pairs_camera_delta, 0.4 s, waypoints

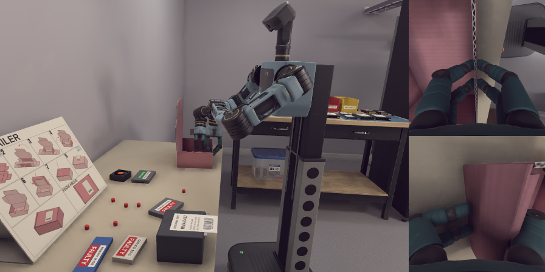R -28 82 1478, -4 96 -28, -1 -28 -96, 10, tips 19 -14 106, 19 12 108, -19 13 108, -19 -13 106. L 40 76 1344, -7 96 26, 100 8 -2, 0, tips 19 5 131, 19 -7 130, -19 -6 131, -19 6 131. Base. Camera 464, 3 -97 -25

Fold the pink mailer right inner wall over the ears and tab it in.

R: position x=-1 y=+14 z=+3 rotation rx=-0.8 ry=+0.2 rz=+0.0 grip=-10 thumb thumb_x=+0 thumb_y=+0 thumb_z=+1 index index_x=+0 index_y=-3 index_z=-1 middle middle_x=+0 middle_y=-4 middle_z=-1 ring ring_x=+0 ring_y=+1 ring_z=+2 | L: position x=+1 y=+5 z=+1 rotation rx=-0.1 ry=+0.3 rz=-0.2 thumb thumb_x=+0 thumb_y=-18 thumb_z=-9 index index_x=+0 index_y=+32 index_z=-24 middle middle_x=+0 middle_y=+33 middle_z=-24 ring ring_x=+0 ring_y=-33 ring_z=-24 | base forward=+0 left=+0 turn_left=+0.0
